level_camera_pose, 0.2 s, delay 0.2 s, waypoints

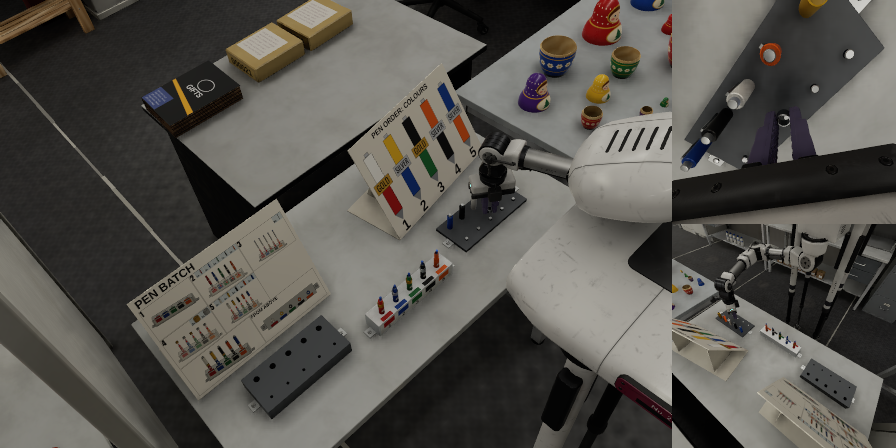R 250 1317 1103, 0 100 1, 100 0 8, 14. Base. Camera 1362, -10 77 63, 99 13 0
R563829526500600501600500508014 B500500500

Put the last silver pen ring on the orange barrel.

R553814516500600500598500518000
